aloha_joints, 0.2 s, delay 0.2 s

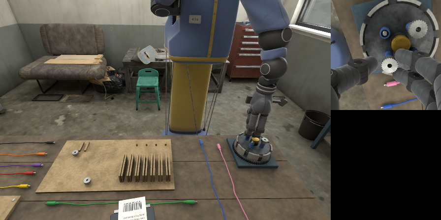R joints 124 -13 -145 102 -23 22 -145, 683 154 117, 0 1 -100, 97 -24 0, 22, tips 0 -23 177, 15 22 178, -15 21 178. Torso joints 732. Base. Camera 1229 -190 579, -82 -1 -57, -2 100 1
[2.167, -0.227, -2.531, 1.780, -0.410, 0.380, -2.531, 0.15, 0.000, -0.023, 0.177, 0.015, 0.022, 0.178, -0.015, 0.021, 0.178, 0.732, 0.000, 0.000, 0.000]

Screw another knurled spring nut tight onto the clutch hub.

[2.152, -0.205, -2.503, 1.779, -0.452, 0.374, -2.673, 0.14, 0.000, -0.023, 0.177, 0.015, 0.022, 0.178, -0.015, 0.021, 0.178, 0.732, 0.000, 0.000, 0.000]
